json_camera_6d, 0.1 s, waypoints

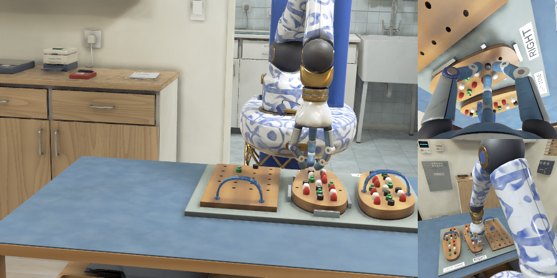R 239 56 1508, -3 97 23, 94 -5 34, 21, tips 0 -18 147, 16 9 147, -16 9 147. Base. Camera 1269, 3 -97 -24
{"arm": {"position": [0.239, 0.056, 1.508], "rotation": [-0.343, -0.224, 0.912, 0.939, -0.054, 0.340], "gripper": 0.021, "thumb": [0.000, -0.018, 0.147], "index": [0.016, 0.009, 0.147], "middle": [-0.016, 0.009, 0.147]}, "base": [0.000, 0.000, 0.000]}

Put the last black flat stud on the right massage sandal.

{"arm": {"position": [0.170, 0.030, 1.547], "rotation": [-0.344, -0.225, 0.912, 0.939, -0.055, 0.340], "gripper": 0.020, "thumb": [0.000, -0.018, 0.147], "index": [0.015, 0.009, 0.147], "middle": [-0.016, 0.009, 0.147]}, "base": [0.000, 0.000, 0.000]}
